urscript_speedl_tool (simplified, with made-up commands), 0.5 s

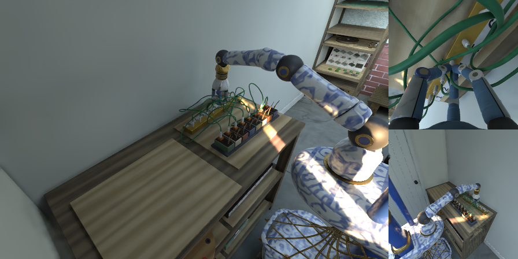R 120 614 999, -3 100 4, -73 -5 69, 0, tips 0 -13 146, 5 3 147, -4 4 148. Base. Camera 1537, -2 63 78, 100 3 0

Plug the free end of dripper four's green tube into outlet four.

speedl(in_tool([0.002, 0.004, 0.010, 0.00, 0.00, 0.00]), a=5)
rq_move(249)
set_thumb([0.000, 0.000, 0.000])
set_index([0.000, 0.000, 0.000])
set_middle([0.000, 0.000, 0.000])
set_base([0.000, 0.000, 0.000])
